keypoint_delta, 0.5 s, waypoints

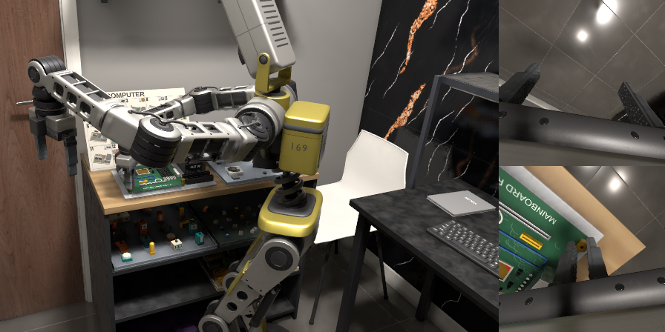R -354 751 1433, 0 100 0, -17 0 -98, 15. L -406 466 976, 0 100 0, 78 0 -62, 110. Base. Camera 798, 3 41 91, 100 -7 0

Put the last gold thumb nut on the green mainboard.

R500502500522500477478500523 L500500500 B500500500
